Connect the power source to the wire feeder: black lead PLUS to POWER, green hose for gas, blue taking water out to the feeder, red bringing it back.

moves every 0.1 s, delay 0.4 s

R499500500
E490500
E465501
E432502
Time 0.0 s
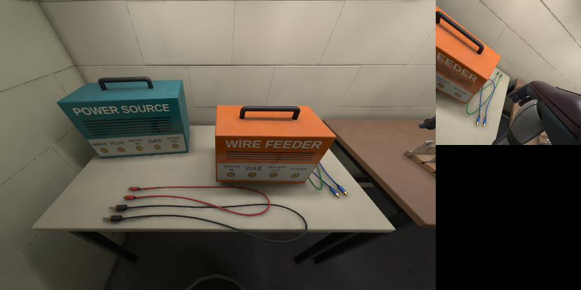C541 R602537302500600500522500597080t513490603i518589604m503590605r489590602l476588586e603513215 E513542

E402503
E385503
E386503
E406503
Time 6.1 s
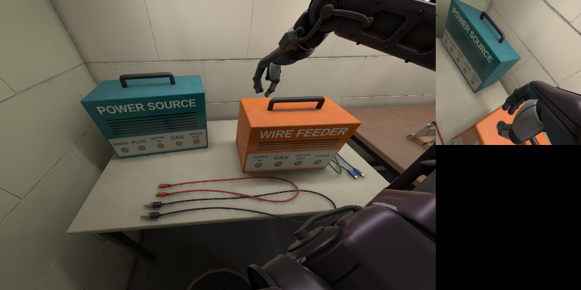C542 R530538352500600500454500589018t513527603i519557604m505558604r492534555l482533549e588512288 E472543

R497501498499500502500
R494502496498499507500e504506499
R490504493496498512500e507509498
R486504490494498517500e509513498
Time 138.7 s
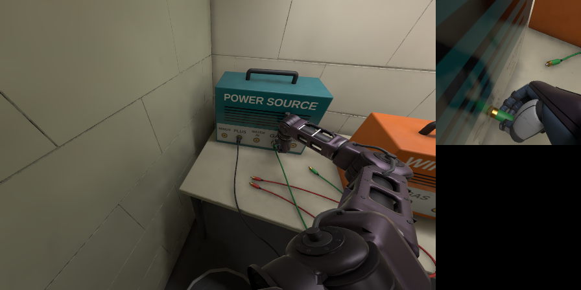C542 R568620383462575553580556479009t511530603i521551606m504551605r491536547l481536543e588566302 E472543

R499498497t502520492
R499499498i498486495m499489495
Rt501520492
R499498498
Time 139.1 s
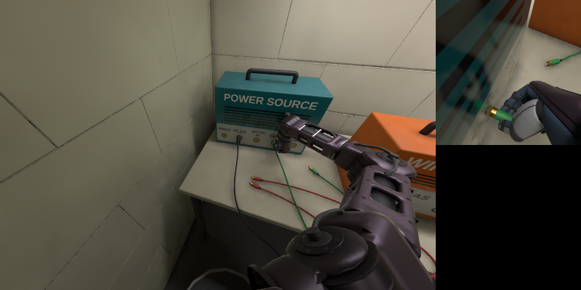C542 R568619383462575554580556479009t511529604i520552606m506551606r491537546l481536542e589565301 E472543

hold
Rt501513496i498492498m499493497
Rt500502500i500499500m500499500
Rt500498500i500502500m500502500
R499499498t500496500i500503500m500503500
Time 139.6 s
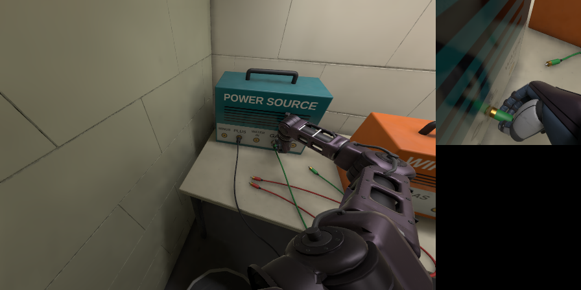C542 R568620383462575554580556479009t511529604i521552606m506551606r491537546l481536542e589565301 E472543

Rt500494500i499506499m500506499r500499501l500500501
Rt501494500m500505499r501497503l500499502
Rt501497500i499502499m500503499r500499504l501499504
Rr500498504l501498505
R501497497t501500500m500499500r500500505l501499503
R503491493i500499500l501498503
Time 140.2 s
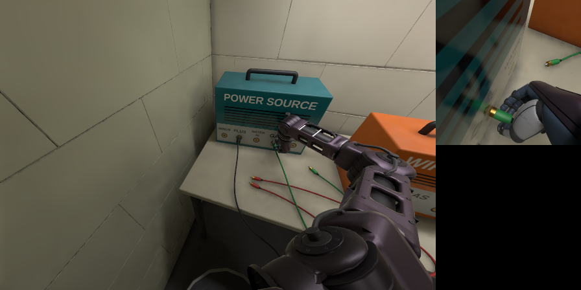C542 R568619383462575554580556479017t511525604i521556606m505555606r491536547l481536542e589565301 E472543

R507485487499498498500r500500504l501499502
R514483479496494496500r500500502
R521486472494489492500l500500501
R529490467491484489500l500500501
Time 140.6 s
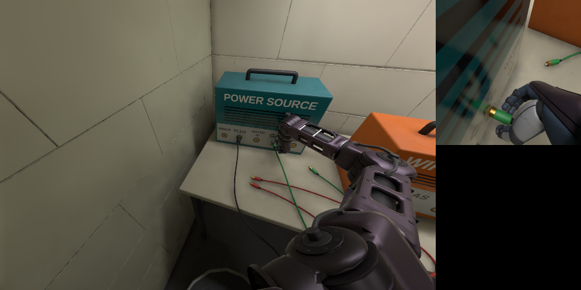C542 R568619383462575553580556479023t512522604i520558605m505558605r491534552l482534547e589565301 E472543

R536494465489481485500
R540497466488479482500
R543499468488478481500
R543500470489479480500
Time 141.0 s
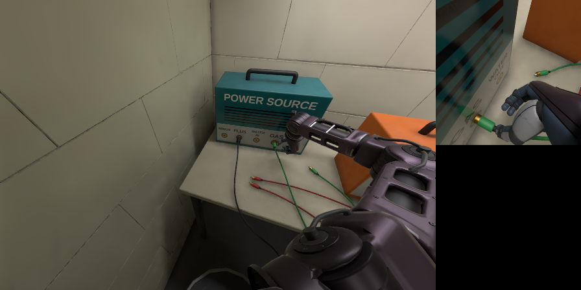C542 R574614375462580547585550484022t512522604i520557605m505557605r492534555l482533549e594554296 E472543

R542501472491480480500
R535501475493483482500
R527500479495487486500
R518500484496492490500
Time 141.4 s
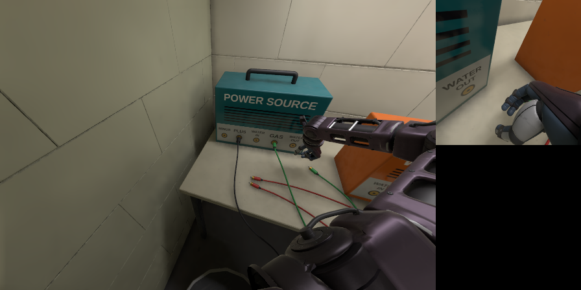C542 R590613360472593524596528504022t512522604i520557605m505557605r492534555l482533550e597536290 E472543

R510500490498495494500
R504500496499498497500
hold
hold
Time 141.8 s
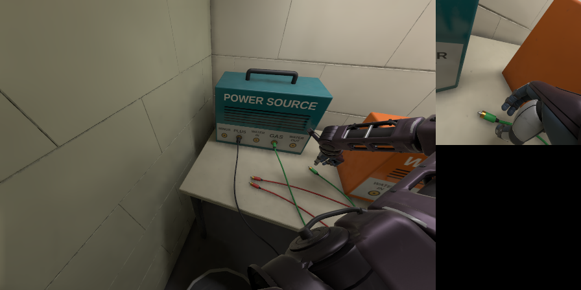C542 R606614349493599509596505526022t512522604i520557605m505557605r492534555l482533550e596527286 E472543

hold
hold
hold
hold
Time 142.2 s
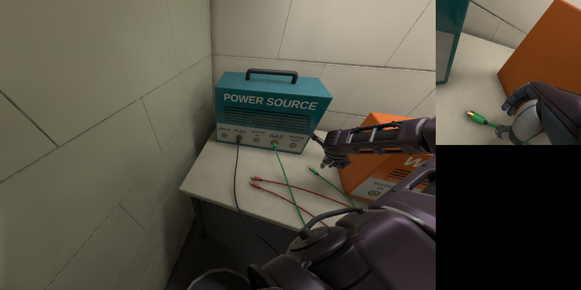C542 R609614347498600507595500530022t512522604i520557605m505557605r492534555l482533550e595525286 E472543

R499499501
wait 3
R499510504500495500500
R499521508500490499500
R499531512500487499500
R499534512501487500500
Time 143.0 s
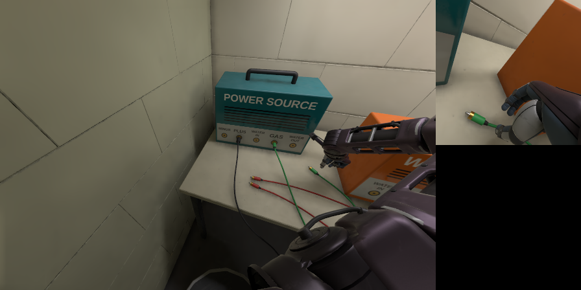C542 R609614347498600507595500530022t512522604i520557605m505557605r492534555l482533550e595525286 E472543

R499531510501489500500
R499525506500493500500
R499516502
R499509500
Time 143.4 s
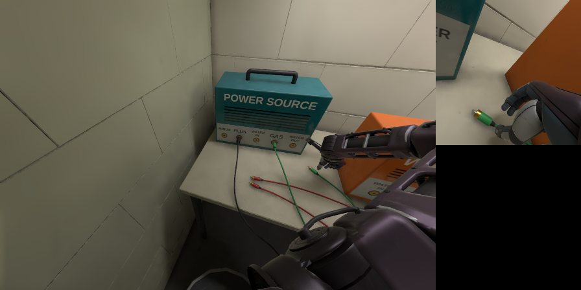C542 R609621350498600506591500541022t512522604i520557605m505557605r492534555l482533550e596531288 E472543

hold
hold
Rt500504500i500495500m500495500
hold
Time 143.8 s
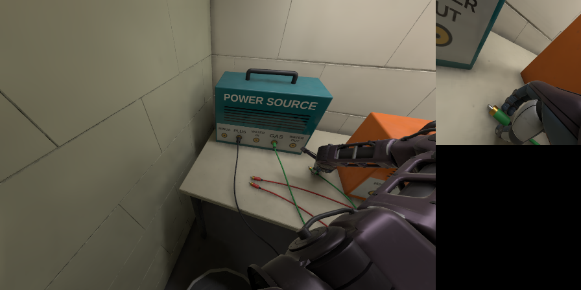C542 R609631353496600506586500550022t512522604i520557605m505557605r492534555l482533550e597540291 E472543

Ri500495500
Rt500503501i500494500m500496501
Rt500503501m500496501
Rt500499500i500500499m500496500
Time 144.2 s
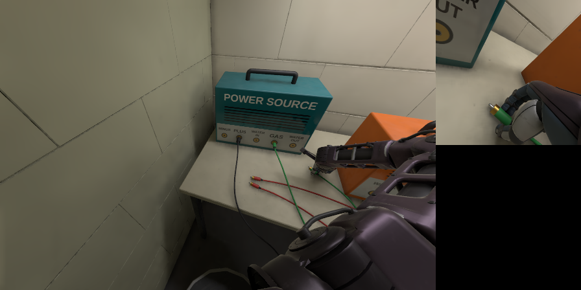C542 R609632353497600506586500550019t512523604i520555605m505555605r492534555l482533550e597541291 E472543

Rt501505498i499497499m500498499
Rt501514496i499493498m499496498r500500499l500501499
Rt502522493i498489497m499493497r500500497l501500498
Rt502523492i498488496m499491496
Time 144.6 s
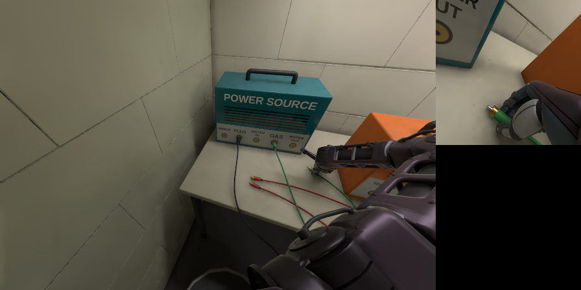C542 R609632353497600506586500550013t512525605i520551606m506551606r492534555l482533550e597541291 E472543

Rl501500498
Rr500500498l500500498
Rr500500498l500500498e503506496
Rr500500498l500500498
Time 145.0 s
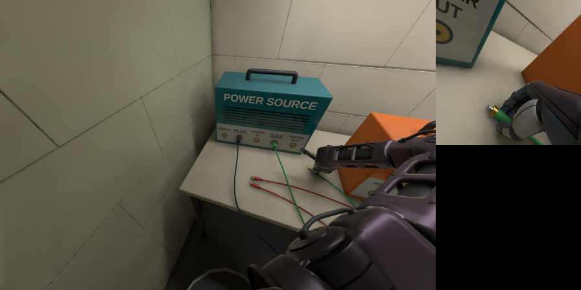C542 R609632353497600506586500550011t512527605i520550606m505550605r492534553l482533549e597541291 E472543

Re503507496
R499499499r500500498l500501498
R499492498e503497493
R499483494e503489491
R499473485500499502500r500501498l500501499e504475483
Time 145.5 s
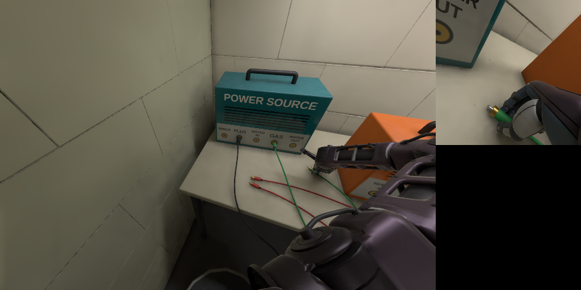C542 R609632353497600506586500550010t512527605i520550606m505550605r492534551l482533546e598542290 E472543

R499466474500498503500
R500461461500497505500
R499460451499496506500
R499459445499496507500
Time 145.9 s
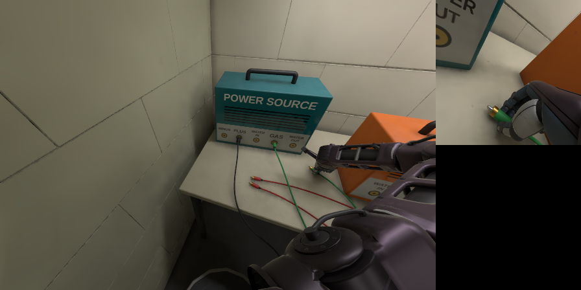C542 R609629352497600506586500550010t512527605i520550606m505550605r492534549l482534544e599541287 E472543

R500459442499497508500r500501499l500501499
R502460439498498508500
R503464441497500508500
R504473455497501506500
